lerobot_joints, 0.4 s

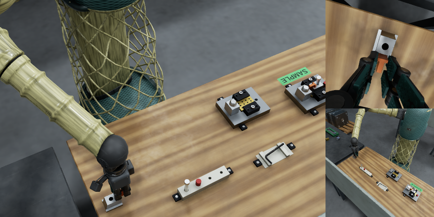R joints 108 50 42 82 -71 -58 -57, 819 -482 66, 1 0 -100, -98 20 -1, 18. Torso joints 763. Base. Camera 1290 -682 1123, -48 38 -79, 62 79 0
{"j1.pos": 108.2, "j2.pos": 49.7, "j3.pos": 41.5, "j4.pos": 81.6, "j5.pos": -70.9, "j6.pos": -58.5, "j7.pos": -56.7, "grip.pos": 16, "t1.pos": 763.3, "forward.pos": 0.0, "left.pos": 0.0, "turn_left.pos": 0.0}

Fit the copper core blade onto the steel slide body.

{"j1.pos": 107.8, "j2.pos": 49.5, "j3.pos": 41.5, "j4.pos": 81.4, "j5.pos": -70.9, "j6.pos": -58.1, "j7.pos": -56.8, "grip.pos": 0, "t1.pos": 763.3, "forward.pos": -0.1, "left.pos": 0.0, "turn_left.pos": 0.0}
